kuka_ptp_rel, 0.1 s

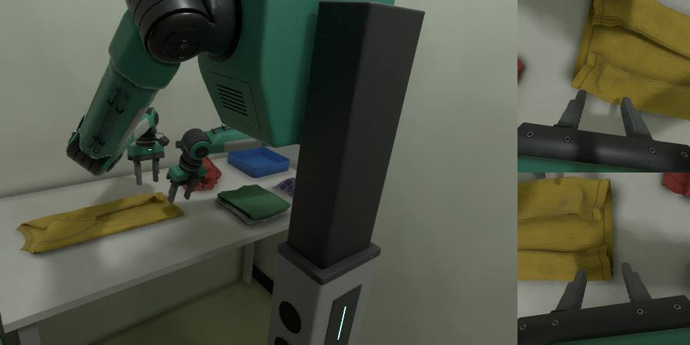R joints 38 16 -84 98 22 -78 76, 453 40 63, 32 11 -94, 13 -99 -7, 51. L joints 40 10 -51 68 40 -97 -133, 597 85 75, -15 4 -99, -12 99 6, 50. Torso joints 819. Base. Camera -491 520 603, 70 -60 -38, -62 -78 9

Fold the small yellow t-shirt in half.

R: PTP_REL {A1 -0.96, A2 -0.58, A3 -0.07, A4 -1.17, A5 -1.70, A6 0.40, A7 1.51}
L: PTP_REL {A1 0.06, A2 -1.36, A3 -1.16, A4 -2.15, A5 -0.45, A6 1.12, A7 -1.44}
